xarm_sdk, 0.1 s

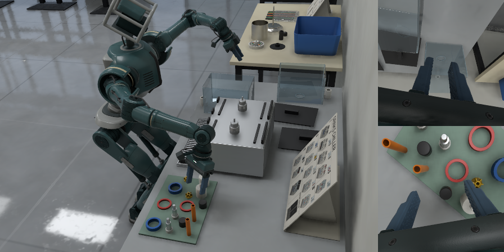R 510 -561 131, -15 -22 -96, -82 57 0, 71. L 480 341 246, 49 13 -86, -2 99 14, 26. Base. Camera 917 -1652 1158, -30 78 -55, 95 31 -7
right.set_servo_cartesian([509.6, -560.8, 131.2, -179.8, -15.7, -125.1])
right.set_gripper_position(546)
left.set_servo_cartesian([480.1, 340.6, 245.5, 170.9, 29.1, 176.6])
left.set_gripper_position(197)
base.move(0.0, 0.0, 0.0)

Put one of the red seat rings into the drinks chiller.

right.set_servo_cartesian([509.8, -560.6, 130.8, -179.8, -15.8, -125.1])
left.set_servo_cartesian([480.3, 340.6, 245.3, 171.0, 29.1, 176.6])
base.move(16.5, 26.7, -2.9)
